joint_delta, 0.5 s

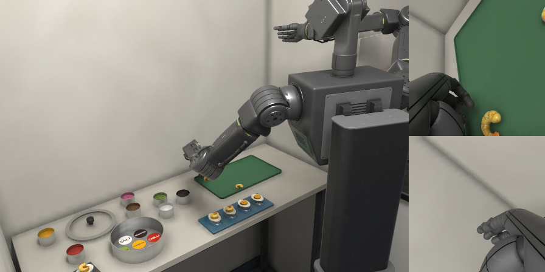R joints 129 37 -97 125 -136 62 10, 503 17 655, 51 86 -2, 83 -50 -25, 81, tips 13 -10 103, 18 89 104, 3 90 105, -11 90 102, -24 88 86. L joints 25 34 -23 62 70 -50 -71, 563 320 28, 17 12 -98, -57 82 0, 25, tips 13 -13 90, 13 -65 92, 5 -37 62, -9 -34 55, -18 -33 50. Torso joints 900. Base. Camera -883 573 871, 90 -16 -40, -20 -98 -6

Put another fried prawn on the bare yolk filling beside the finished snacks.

L459488527567327542865501t500500500i500500500m500500499l500500500 B500500500
